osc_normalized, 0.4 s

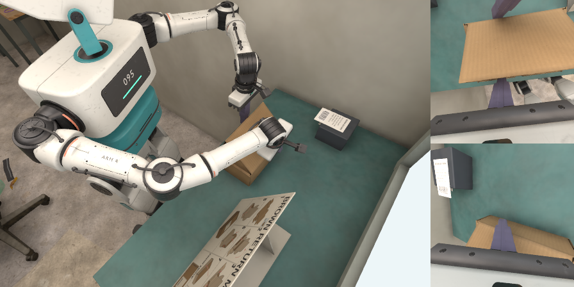R 579 120 72, 10 45 -89, -33 -83 -45, 0. L 431 185 105, 0 0 -100, -33 -94 0, 0. Base. Camera 590 -420 826, -25 53 -81, 94 34 -7

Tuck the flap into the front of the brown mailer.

[0.000, 0.000, 0.000, 0.000, 0.000, 0.000, 1.00, 0.037, -0.008, -0.135, -0.064, -0.171, -0.001, 1.00, 0.000, 0.000, 0.000]
